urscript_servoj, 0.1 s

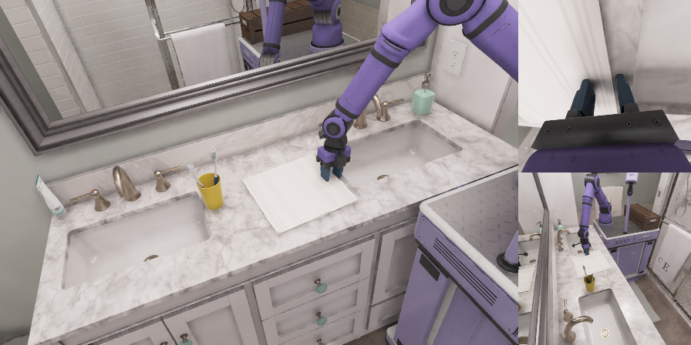R joints -53 44 -1 107 13 24 36, 592 421 926, -1 12 -99, 8 -99 -12, 36. Camera -181 852 1669, 76 -19 -63, -33 -94 -12
servoj([-0.9299, 0.7705, -0.0236, 1.8667, 0.2353, 0.4250, 0.6273])
rq_move(158)

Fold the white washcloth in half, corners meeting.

rq_move(171)
